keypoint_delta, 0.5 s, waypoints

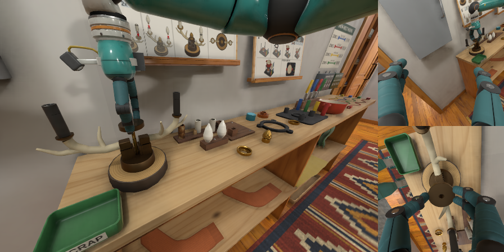R -130 106 260, 0 100 0, -33 0 94, 45, tips 0 -32 145, 12 30 147, -12 31 146. L -416 -85 -256, -6 20 98, 91 41 -3, 126, tips 0 75 145, 12 -74 147, -12 -74 147. Base. Head -29 25. Camera 1071, 0 42 91, 100 0 0

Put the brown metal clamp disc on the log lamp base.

R501509499495500514505500486t500517495i500487496m500486496 L500500500 B500500500
